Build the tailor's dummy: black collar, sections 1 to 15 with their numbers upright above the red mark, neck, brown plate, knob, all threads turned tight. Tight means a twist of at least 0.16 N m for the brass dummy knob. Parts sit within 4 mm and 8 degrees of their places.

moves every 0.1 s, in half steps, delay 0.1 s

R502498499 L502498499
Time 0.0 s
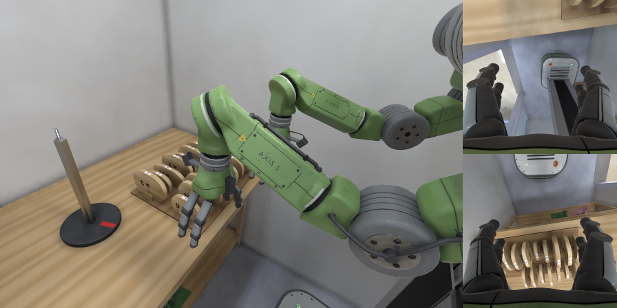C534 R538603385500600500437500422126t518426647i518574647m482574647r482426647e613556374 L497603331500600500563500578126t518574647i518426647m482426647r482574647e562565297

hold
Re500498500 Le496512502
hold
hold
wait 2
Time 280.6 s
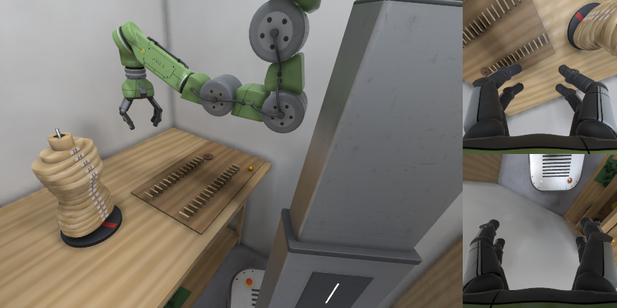C534 R614615420500600500400500505126t518426647i518574647m482574647r482426647e633567347 L433590421499600499418499442058t519537646i518463646m482463647r482537646e501553391

L564562579502446499500
L563562577502446499500
L563566577502446499500
L561566578502446499500
L561570578502446499500
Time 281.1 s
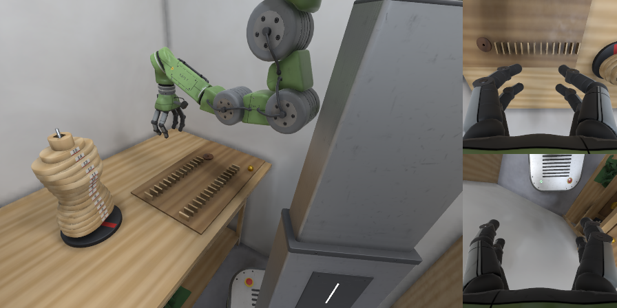C534 R614615420500600500400500505126t518426647i518574647m482574647r482426647e633567347 L450608443500600499457499410058t519537646i518463646m482463647r482537646e508559395

L561570578502446499500
L563572577503446501500
L561574578501446502500
L561576578502446499500
L561576578503446501500
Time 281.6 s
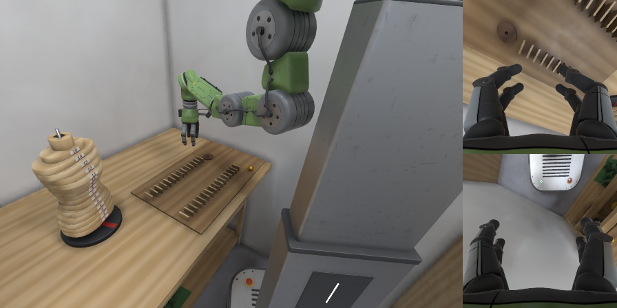C534 R614615420500600500400500505126t518426647i518574647m482574647r482426647e633567347 L466628464500600499507499400058t519537646i518463646m482463647r482537646e511564403

L558574573503450501500
L553568567503454501500
L541552553503462501500
L528534535503476501500
L514518517502488499500
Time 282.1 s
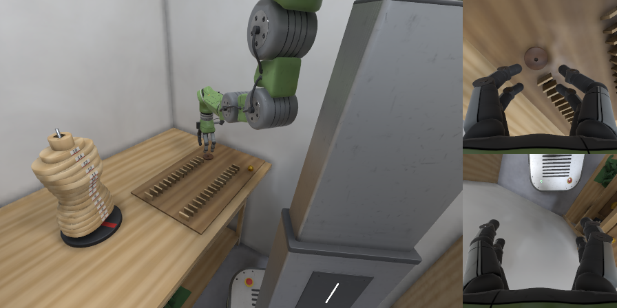C534 R614615420500600500400500505126t518426647i518574647m482574647r482426647e633567347 L480646483500600499548499412058t519537646i518463646m482463647r482537646e511566414

L505506504502494499500
L500498500
hold
hold
hold
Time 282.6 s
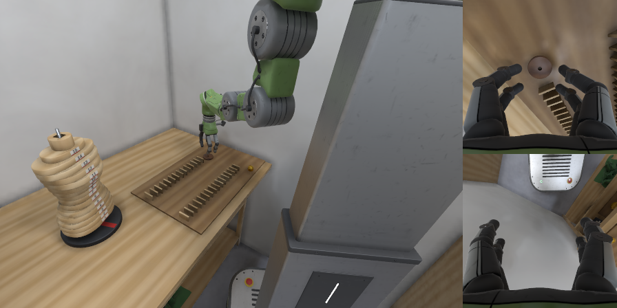C534 R614615420500600500400500505126t518426647i518574647m482574647r482426647e633567347 L481647484500600500550500413058t519537646i518463646m482463647r482537646e511566415

hold
hold
L498498496
hold
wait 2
L501502497
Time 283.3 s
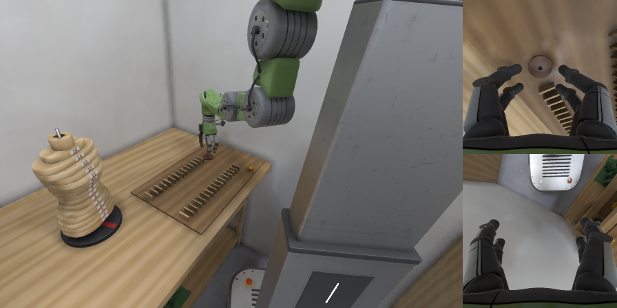C534 R614615420500600500400500505126t518426647i518574647m482574647r482426647e633567347 L481647483500600500550500413058t519537646i518463646m482463647r482537646e511566415

L501508497
L500518496
L500526496
L500532496
L501532497
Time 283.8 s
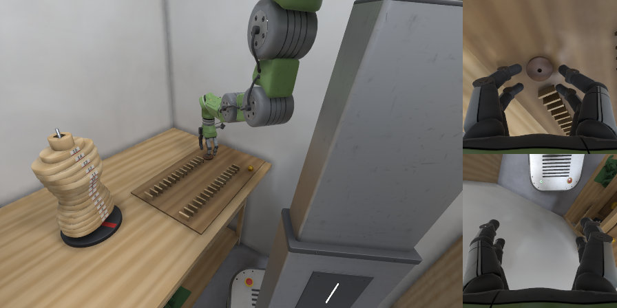C534 R614615420500600500400500505126t518426647i518574647m482574647r482426647e633567347 L481653483500600500550499413058t519537646i518463646m482463647r482537646e510567416

L500528500
L501524497
L501514497503500501500
L502508499
hold
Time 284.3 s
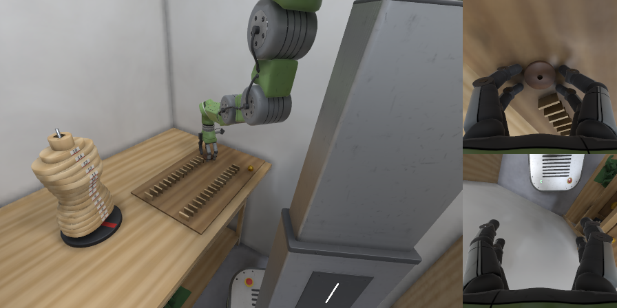C534 R614615420500600500400500505126t518426647i518574647m482574647r482426647e633567347 L480659483500600501550500413058t519537646i518463646m482463646r482537646e510569417

L501500497
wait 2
Lt500495500i500505500m500505500r500495500
hold
Lt500495500i500505500m500505500
Lt500495500i500505500m500505500r500495500
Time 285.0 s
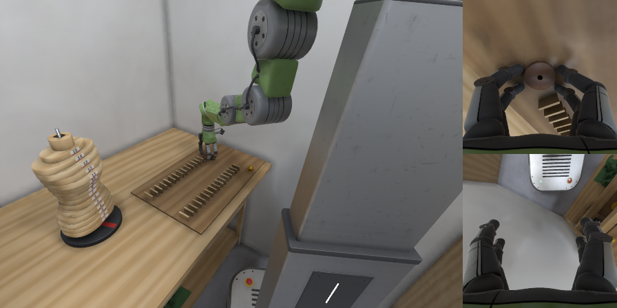C534 R614615420500600500400500505126t518426647i518574647m482574647r482426647e633567347 L480659483500600501550501413050t519533646i518467647m482466646r482533646e510569417

Li500505500m500505500
Lt500496500i500505500m500505500r500496500
Lt500496500i500505500m500505500r500496500
Lt500501500i500500499m500501500r500499500
Lt500497499i500505499m500505499r500496499
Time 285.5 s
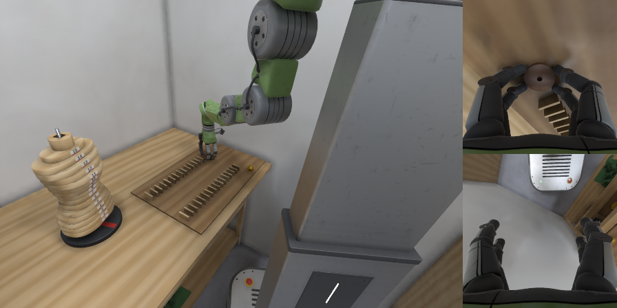C534 R614615420500600500400500505126t518426647i518574647m482574647r482426647e633567347 L480659483500600501550501413042t519529647i518470647m482470647r482530646e510569417

Lt500493498i500511497m500510497r500491498
Lt500490498i500515497m500514497r500487497
Li500513497r500487497
L502498499
L502494499r500487497
L502486499
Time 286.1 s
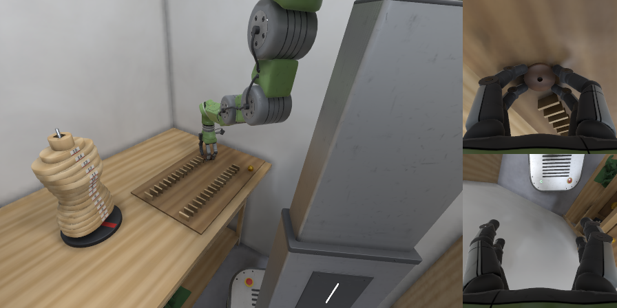C534 R614615420500600500400500505126t518426647i518574647m482574647r482426647e633567347 L481659483500600500550500413039t519527646i518473646m482472646r482529646e510569417

L499472498
L495454496
L491436487498500501500
L478422478
L464412467
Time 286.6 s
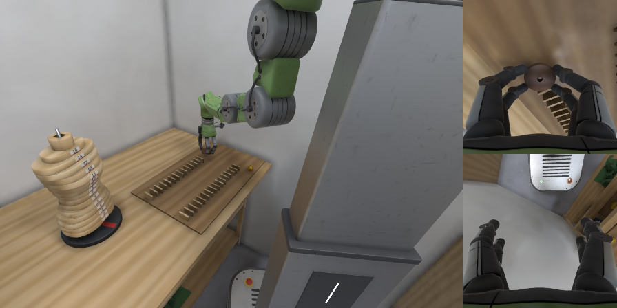C534 R614615420500600500400500505126t518426647i518574647m482574647r482426647e633567347 L477643480500600500550500413039t519527646i518473646m482472646r482529646e511566412

L449406462499500498500e489476476
L436406462e481476486
L424408466
L417412470
L413414470
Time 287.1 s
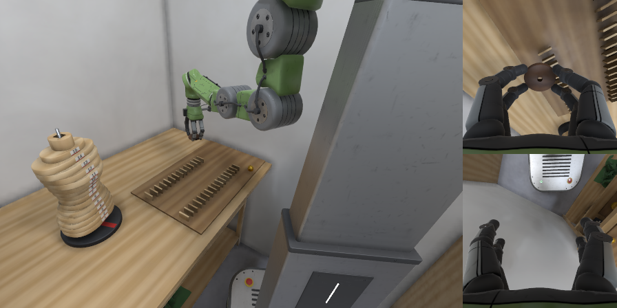C534 R614615420500600500400500505126t518426647i518574647m482574647r482426647e633567346 L460621471500600500550500413039t519527646i518473646m482472646r482529646e505558409

L411416467
L412418460
L415422449
L418426438
L423430431
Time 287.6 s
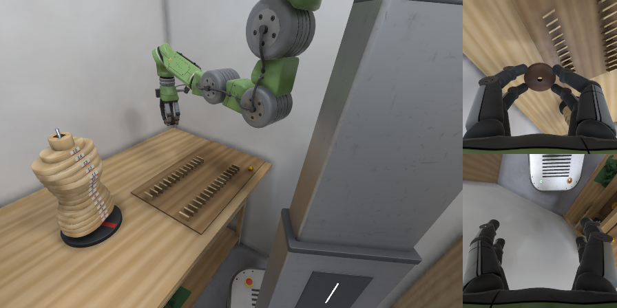C534 R614615420500600500400500505126t518426647i518574647m482574647r482426647e633567346 L434598457501600500550500413039t519527646i518473646m482472646r482529646e494547408

L426432424
L430436418
L435440410
L441442405
L445446400
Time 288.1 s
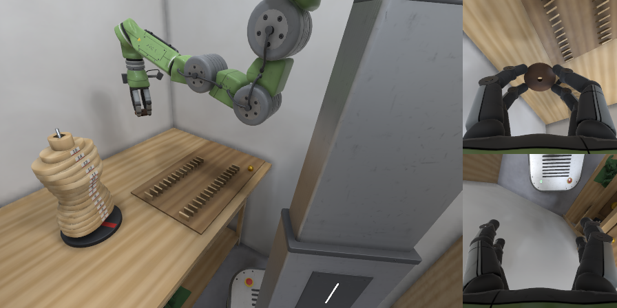C534 R614615420500600500400500505126t518426647i518574647m482574647r482426647e633567346 L418583436501600500550500413039t519527646i518473646m482472646r482529646e484537401

L451448395e471478464
L458452391
L463456388e477484458
L468460385e480486456
L474464382e482486455
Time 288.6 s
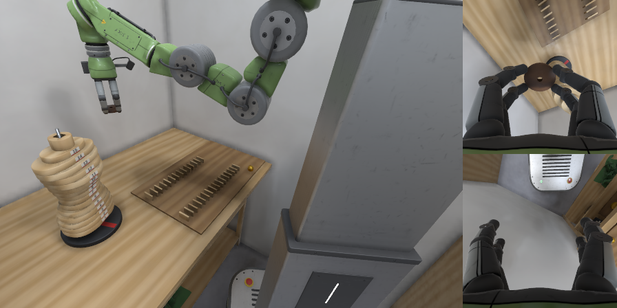C534 R614615420500600500400500505126t518426647i518574647m482574647r482426647e633567346 L405570403500600500550500413039t519527646i518473646m482472646r482529646e477532390

L477468380e479486454
L475474381e477486454
L471484390e471486456
L465492403e464490460
L465502428
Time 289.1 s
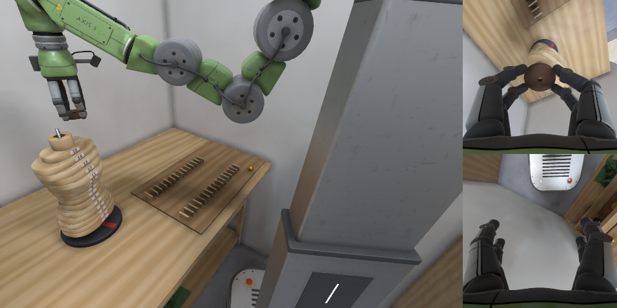C534 R614615419500600500400500505126t518426647i518574647m482574647r482426647e633567346 L398565376501600500550500413039t519527646i518473646m482472646r482529646e470528377

L472510454
L485512476
L496510493
L503504501
hold
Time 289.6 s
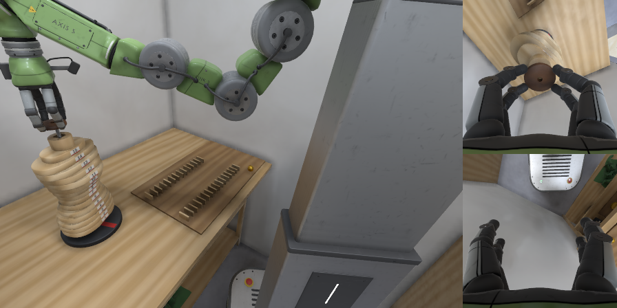C534 R614615419500600500400500505126t518426647i518574647m482574647r482426647e633567346 L394568369500600500550500413039t519527646i518473646m482472646r482529646e466530374

hold
hold
hold
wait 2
L504498503
hold
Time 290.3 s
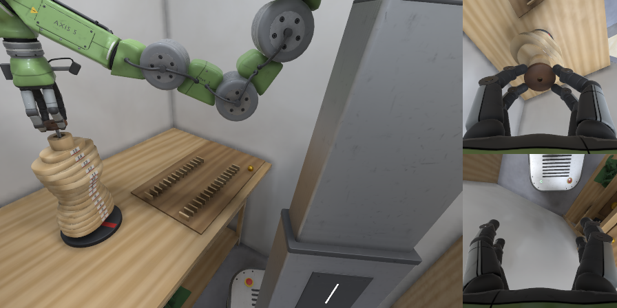C534 R614615419500600500400500505126t518426647i518574647m482574647r482426647e633567346 L394568369500600500550500413039t519527646i518473646m482472646r482529646e467530374

hold
hold
L504500500
L505502502
L506504503
L505506502
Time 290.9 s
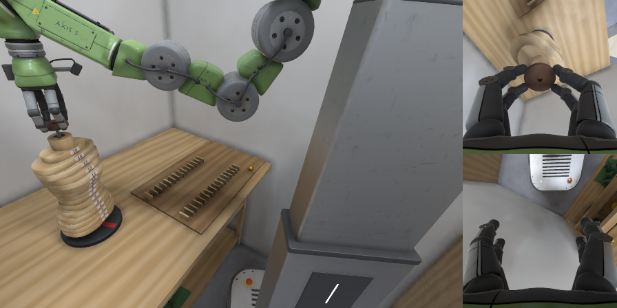C534 R614615419500600500400500505126t518426647i518574647m482574647r482426647e633567346 L394569370500600500550500413039t519527646i518473646m482472646r482529646e467531375

L504506503
L503506501
L503508501
L502508499e502502499
L502512499e503502501
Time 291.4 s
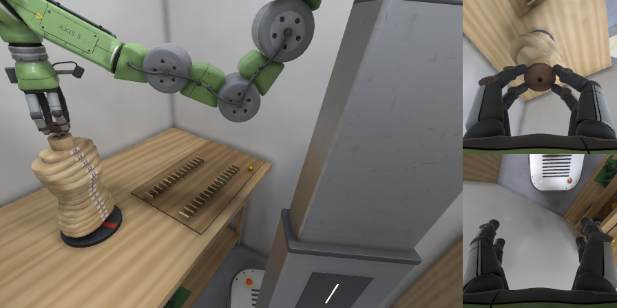C534 R614615419500600500400500505126t518426647i518574647m482574647r482426647e633567346 L394570370500600500550500413038t519527646i518473646m482472646r482529646e468532375

L503516501t499491497i501511498m501512497r501487497e500506500
L500498500500500500500
L500498500
L500500500
Lt499492498i501512497m501513497r501488497
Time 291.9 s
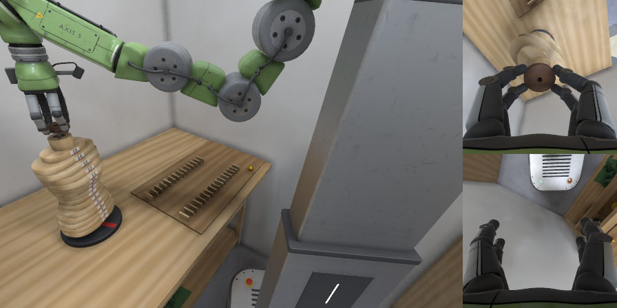C534 R614615419500600500400500505126t518426647i518574647m482574647r482426647e633567346 L394571370500600500550500413039t519527646i518472646m482471646r482528646e468531375

hold
hold
hold
L503500501
L503502501
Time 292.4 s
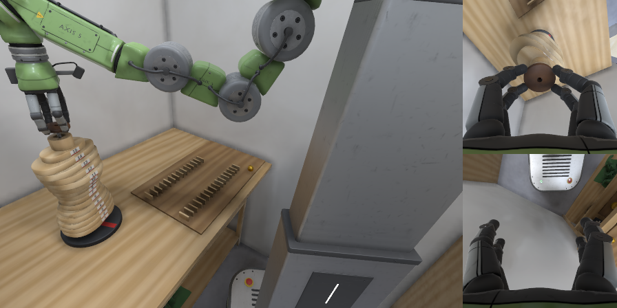C534 R614615419500600500400500505126t518426647i518574647m482574647r482426647e633567346 L394571370499600500550500413039t518527646i518472646m482471646r482528646e468531375

L503502501
L503504501
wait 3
L503500501
hold
L503500501
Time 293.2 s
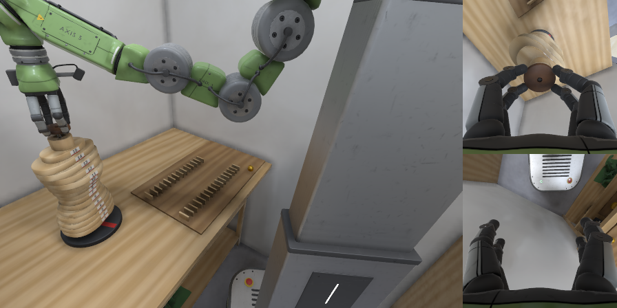C534 R614615419500600500400500505126t518426647i518574647m482574647r482426647e633567346 L394572370500600500550500413039t518527646i518472646m482471646r482528646e468532375

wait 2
L503500501
L503502501
L503504501
L503504501
L503504501
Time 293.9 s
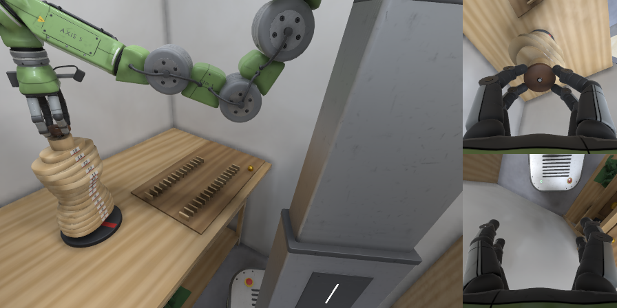C534 R614615419500600500400500505126t518426647i518574647m482574647r482426647e633567346 L394573370500600500550500413039t518527646i518472646m482471646r482528646e468533375

hold
L503502501
hold
L503502501
L503502501
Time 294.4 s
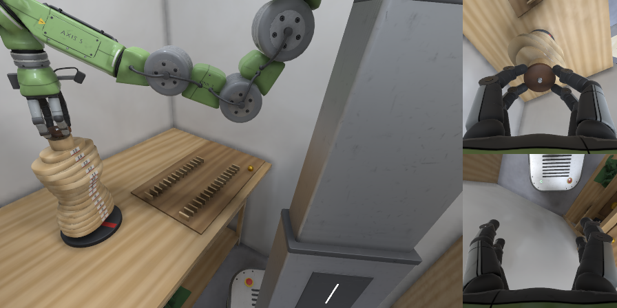C534 R614615419500600500400500505126t518426647i518574647m482574647r482426647e633567346 L394574370500600500550500413039t518527646i518472646m482471646r482528646e468533375

L503504501
L503504501
L503504501
hold
L504502500
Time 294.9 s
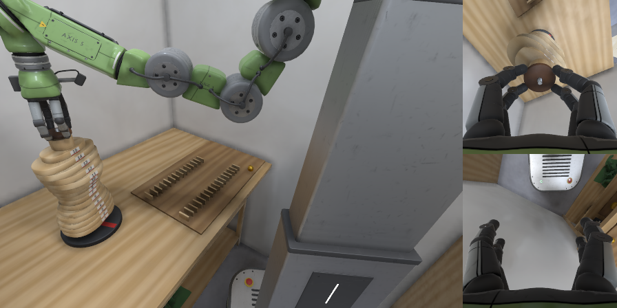C534 R614615419500600500400500505126t518426647i518574647m482574647r482426647e633567346 L394575370500600500550500413039t518527646i518472646m482471646r482528646e468534375

L504504500
L503506501
hold
hold
L503502501
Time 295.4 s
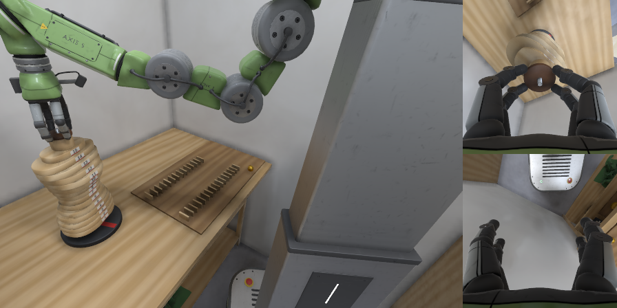C534 R614615419500600500400500505126t518426647i518574647m482574647r482426647e633567346 L394576370500600500550500413038t518527646i518472646m482471646r482528646e468535375

L503504501
hold
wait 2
L504500500
hold
L502500499
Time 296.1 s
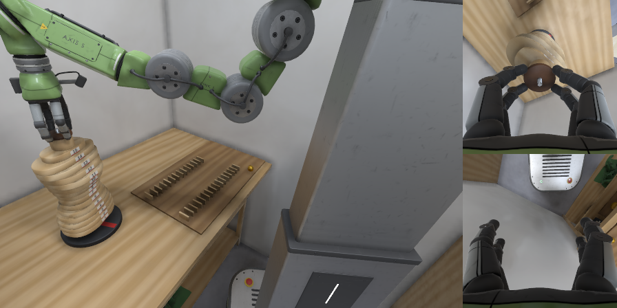C534 R614615419500600500400500505126t518426647i518574647m482574647r482426647e633567346 L394576370500600500550500413038t518527646i518472646m482471646r482528646e468535375

L501498502
L501498502500500500500
L503498501
L504496503
L504498503
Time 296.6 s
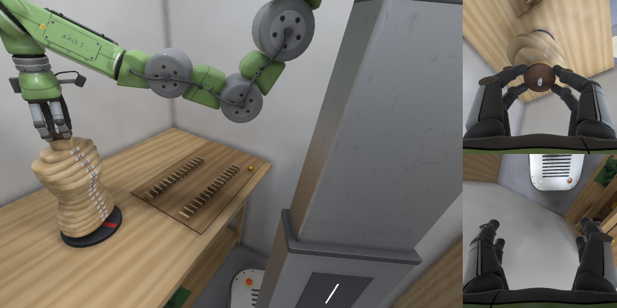C534 R614615419500600500400500505126t518426647i518574647m482574647r482426647e633567346 L394575370500600500550500413038t518527646i518472646m482471646r482528646e468535375

L504500503
L504502503
L504504503
L504504503
hold
L501506502
hold
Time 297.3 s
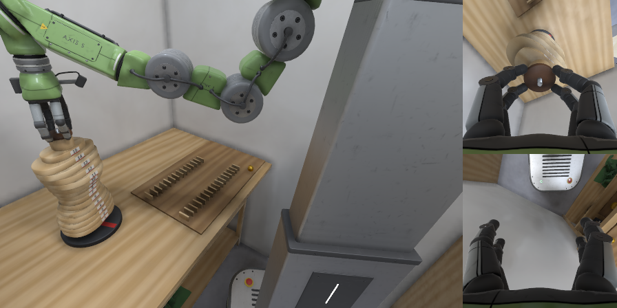C534 R614615419500600500400500505126t518426647i518574647m482574647r482426647e633567346 L394576370500600500550500413038t518527646i518472646m482471646r482528646e468535375

L503506501
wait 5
L504504503
L505502502
L504502500
hold
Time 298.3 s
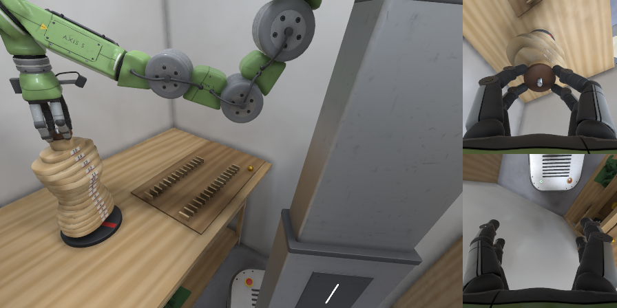C534 R614615419500600500400500505126t518426647i518574647m482574647r482426647e633567346 L394576370500600500550500413038t518527646i518472646m482471646r482528646e468535375

L504504500
hold
L503506501
L504504500
L505502497
hold
L504504498
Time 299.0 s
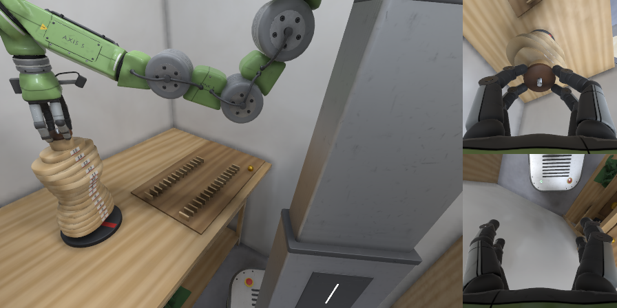C534 R614615420500600500400500505126t518426647i518574647m482574647r482426647e633567346 L394576370500600500550500413038t518527646i518472646m482471646r482528646e468535375

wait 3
L503502496
Lt500492498i499511498m499514496r499488498
L504502495
L503498496
L499498498
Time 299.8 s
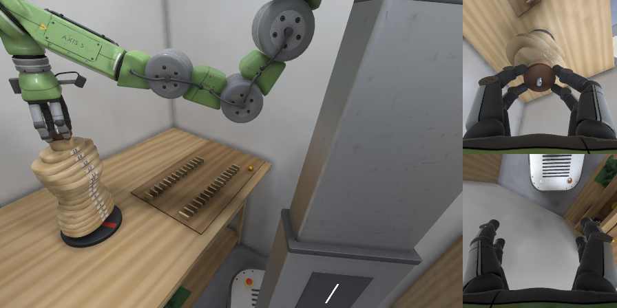C534 R614615420500600500400500505126t518426647i518574647m482574647r482426647e633567346 L394576369500600500550500413038t519527646i518472646m482471646r482528646e468535374

L504502498
hold
L505504497
Li499512497m499514496r499488497
L504506498
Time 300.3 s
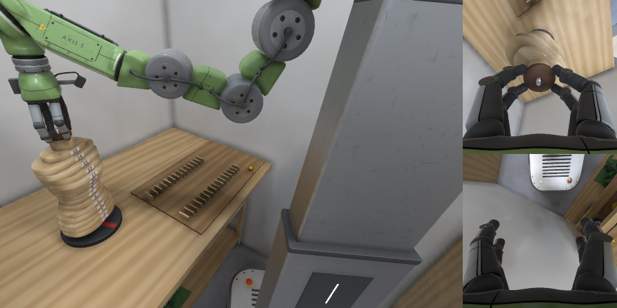C534 R614615420500600500400500505126t518426647i518574647m482574647r482426647e633567346 L394576369500600500550500413038t519526646i518472646m482471646r482528646e468535374

L502504499
L501502502
L503502501
hold
L502504499
L502506499
hold
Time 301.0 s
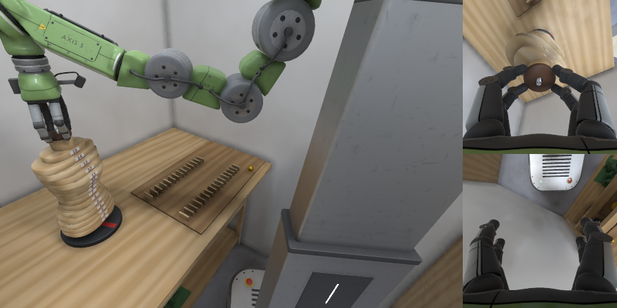C534 R614615419500600500400500505126t518426647i518574647m482574647r482426647e633567346 L394576369500600500550500413038t519527646i518472646m482471646r482528646e468535374

L503504501
L501502506
L498502505
L500500504
L506500506
Lt500492498i499511498m499513497r499488497
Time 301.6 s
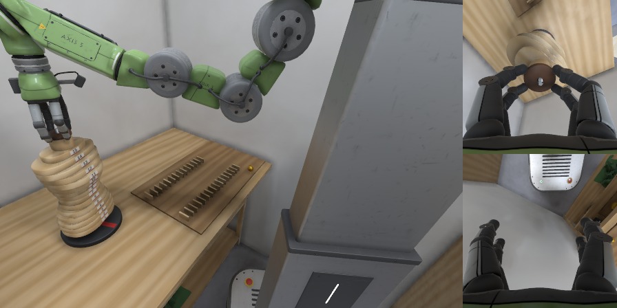C534 R614615419500600500400500505126t518426647i518574647m482574647r482426647e633567346 L394576370500600500550500413038t519527646i518473646m482471646r482528646e468535375

L506498506
L505498504
L501500502
L501502502
hold
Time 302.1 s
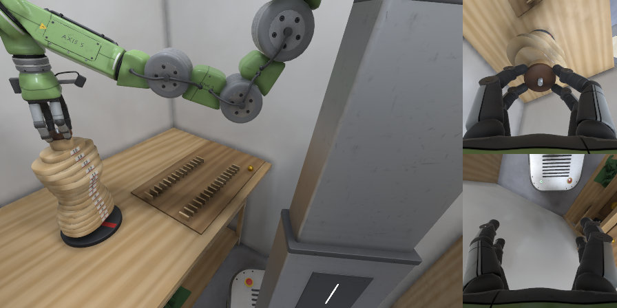C534 R614615419500600500400500505126t518426647i518574647m482574647r482426647e633567346 L394576370500600500550500413038t519527646i518473646m482472646r482529646e468535375

L504504503
L502504504
L503504505
L506502506
L507500505
L504502503
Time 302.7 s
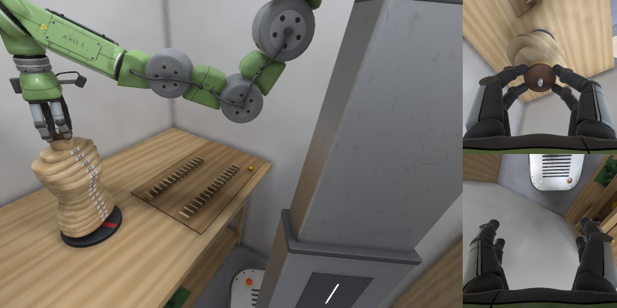C534 R614615419500600500400500505126t518426647i518574647m482574647r482426647e633567346 L394576370500600500550500413038t519527646i518473646m482472646r482529646e468535375

L503502501
hold
L503504501
L503506501
L505504502
L506502499
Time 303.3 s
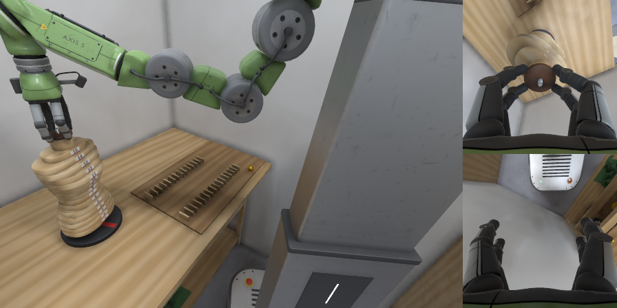C534 R614615419500600500400500505126t518426647i518574647m482574647r482426647e633567346 L394576370500600500550500413038t519527646i518473646m482472646r482529646e468535375

L504502498
hold
L504504500
hold
hold
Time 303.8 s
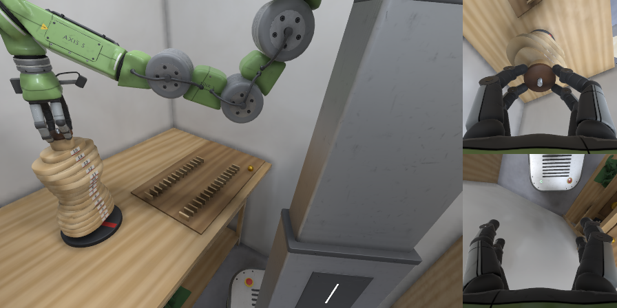C534 R614615419500600500400500505126t518426647i518574647m482574647r482426647e633567346 L394576370500600500550500413038t519527646i518473646m482472646r482528646e468535375

L505502497
L507500496
L507500496
L506498494
L504498495
L503500496
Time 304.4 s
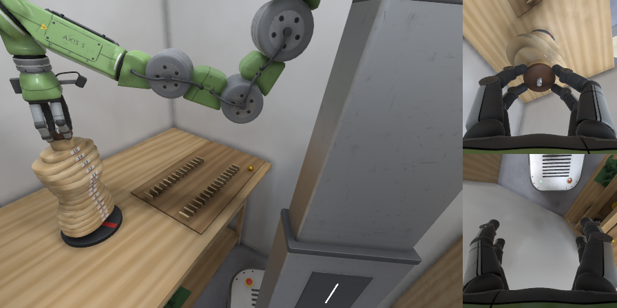C534 R614615420500600500400500505126t518426647i518574647m482574647r482426647e633567346 L394576370500600500550500413038t519526646i518472646m482471646r482528646e469535374

L503502496
L504504498
hold
L503504496
L503502494
L503500494
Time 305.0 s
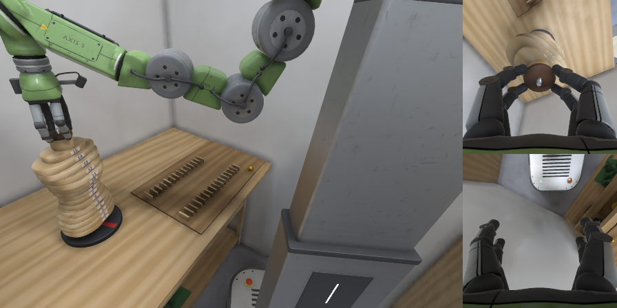C534 R614615420500600500400500505126t518426647i518574647m482574647r482426647e633567346 L394576369500600500550500413038t519526646i518472646m482471646r482528646e468535374

hold
L502498495
L500498496
hold
L498496496
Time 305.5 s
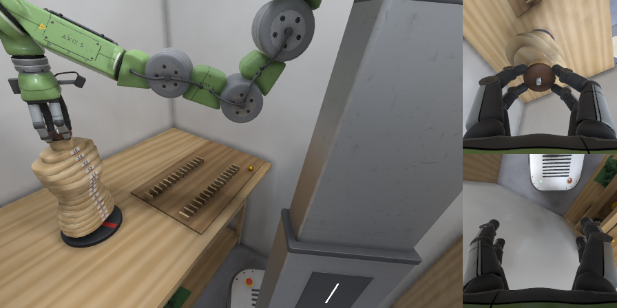C534 R614615420500600500400500505126t518426647i518574647m482574647r482426647e633567346 L394576369500600500550500413038t519526646i518472646m482471646r482528646e468534374

L501496497500500500500
L503500496
L504502498
L504504498
hold
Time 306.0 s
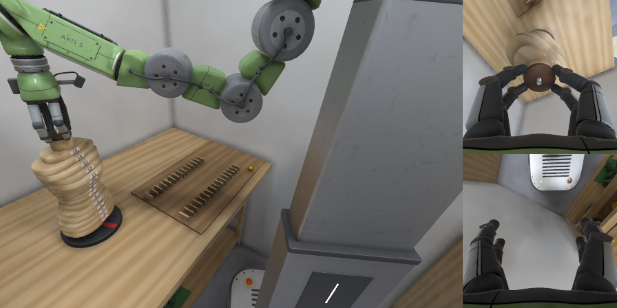C534 R614615420500600500400500505126t518426647i518574647m482574647r482426647e633567346 L394576369500600500550500413038t519526646i518472646m482471646r482528646e468534374

L502506499
L500504500
L498502501
L500502500
hold
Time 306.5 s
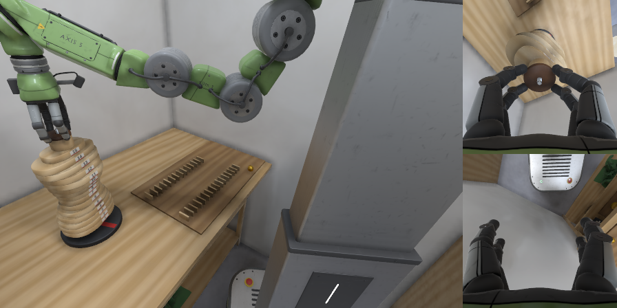C534 R614615419500600500400500505126t518426647i518574647m482574647r482426647e633567346 L394576369500600500550500413038t519526646i518472646m482471646r482528646e468534374

L503504501
hold
L502506499
L501504502
L501502506
L500502500
hold
